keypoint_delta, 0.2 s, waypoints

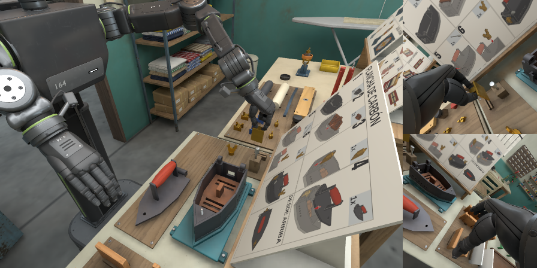R -213 328 280, 0 100 0, 88 0 -48, 81, tips 13 -10 103, 18 89 104, 3 90 105, -11 90 102, -24 88 86. L 161 395 538, 1 100 0, -88 1 48, 0, tips 13 -31 104, 14 -49 105, 6 -37 53, -8 -35 48, -18 -34 43. Base. Camera 533, -2 61 79, 100 4 0

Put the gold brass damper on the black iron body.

R500501499499500500500500501t500500500 L460480461500500498500500498t504478490i503520491m500500500r500501500l500500500 B500499501
